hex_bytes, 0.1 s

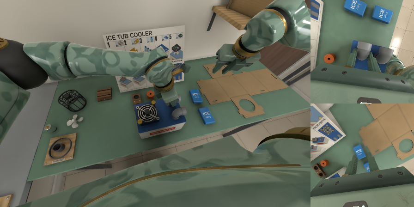R 275 303 349, 3 94 33, 99 1 -12, 30. L 74 383 250, 34 94 9, 25 0 -97, 31. Base. Camera 518, 0 85 52, 100 0 0

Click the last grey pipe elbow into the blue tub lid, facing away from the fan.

800800800800800800BA47E2805828800800800FF0800800800
